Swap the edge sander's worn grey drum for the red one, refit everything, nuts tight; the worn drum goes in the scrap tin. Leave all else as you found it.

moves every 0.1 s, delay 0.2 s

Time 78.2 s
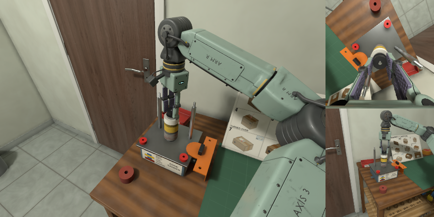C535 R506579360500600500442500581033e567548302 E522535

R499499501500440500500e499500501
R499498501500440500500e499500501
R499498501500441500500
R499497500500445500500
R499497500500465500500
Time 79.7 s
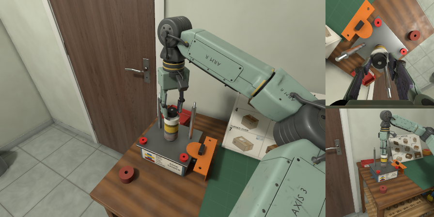C535 R506579361500600500402500480044e567548302 E522535

R500500500500560501500e498485491
R500500500500560500500e499490493
R500500500500561500500e500499499
R500500500500560500500e500499499
R500500500500559500500e501501500
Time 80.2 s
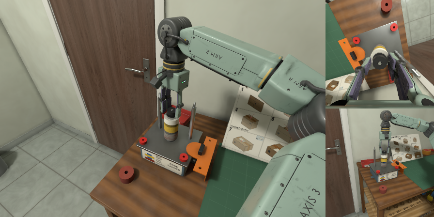C535 R506579361500600500438500579044e566539297 E522535

R500499500500561500500e500501501
R499500500500560500500e500500500
R500500500500561500500e501503501
R500500500501559500500e501501500
R500500500500560500500e500500500
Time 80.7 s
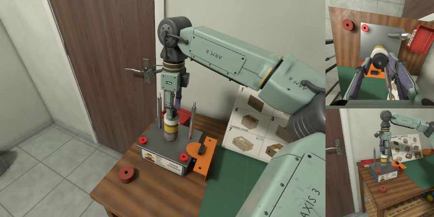C535 R506579361500600500544500590044e566539297 E522535

R500500500500560500500e500501501
R499500500500560500500e499499500
R500500500500554500486e500503502
R500500500500527500500
R500500501500494500500e502510506
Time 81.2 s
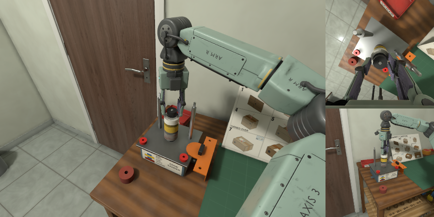C535 R505579360500600500600500501044e566540297 E522535

R500500500500466500500
R499500500500449500500
R499500500500441500500
R499500500500440500500e500508504
R499500500500438500500e500504502
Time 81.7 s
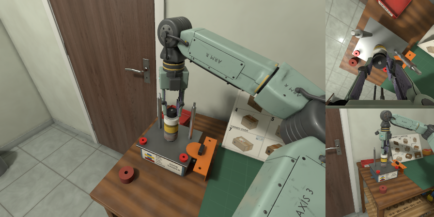C535 R506579360500600500598500519034e567546301 E522535

R499500500500439500500e500500500
R499500500500439500500e500498499
R499500500500438500500e500498499
R499500500499439500500e500500500
R499500500499438500500e500501500
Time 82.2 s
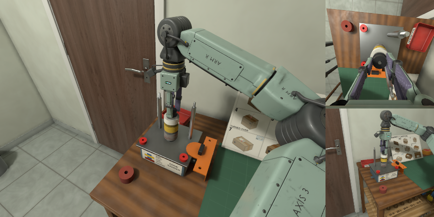C535 R506579361501600500527500596034e567548302 E522535

R499500500499439500500e500501500
R499500500499440500500e500501501
R499500500499439500500e500501501
R499500499499440500500e500501500
R500499500500439500500e499497499
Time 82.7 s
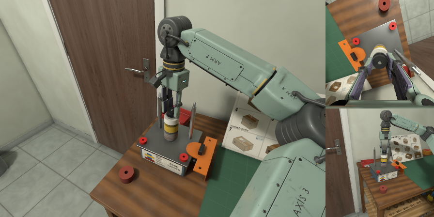C535 R506579361500600500425500567034e567548302 E522535

R500499500500439500500e499498500
R500498500500439500500
R500497500500443500500
R500497500500466500500
R500497500500487500500
